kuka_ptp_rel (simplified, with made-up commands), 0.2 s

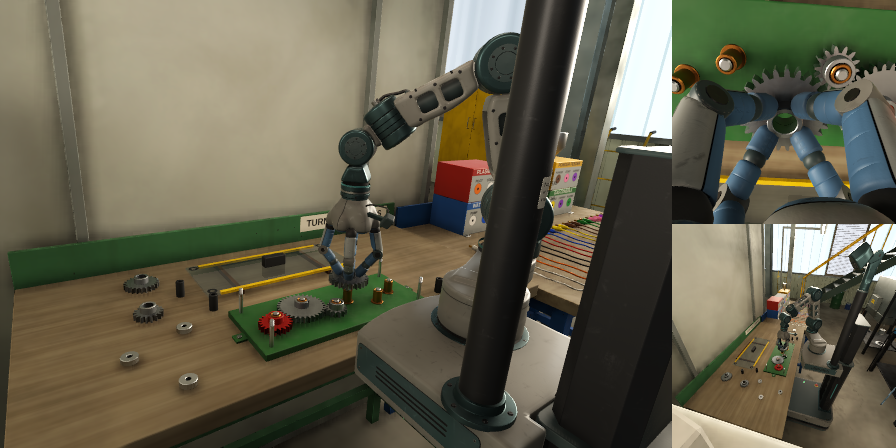R joints 67 -111 7 124 0 49 -6, 347 58 92, 0 0 -100, 65 76 0, 23, tips 0 -20 156, 21 0 156, 0 21 155, -21 0 156. Torso joints 585. Base. Camera -292 566 443, 77 -56 -30, -57 -82 6

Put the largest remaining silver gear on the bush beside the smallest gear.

PTP_REL {A1 -0.22, A2 0.20, A3 2.37, A4 1.42, A5 -0.02, A6 -3.78, A7 0.05}
GRIP(7.8)
SET_index({index_x 0.0, index_y -1.0, index_z 0.0})
SET_ring({ring_x 0.0, ring_y -1.0, ring_z 0.0})
